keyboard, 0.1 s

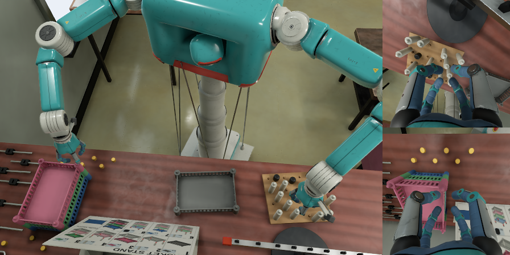R -494 966 496, -8 99 -8, 64 -1 -77, 33, tips 0 -24 123, 23 0 123, 0 23 123, -23 0 123. L 317 977 309, 0 100 0, -40 0 -92, 24, tips 0 20 122, 17 0 121, 0 -17 121, -17 0 121. Base. Camera 1168, -5 85 53, 100 6 0

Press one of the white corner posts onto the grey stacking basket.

R> a5 f8 z2 L> d1 f16 q3 z8
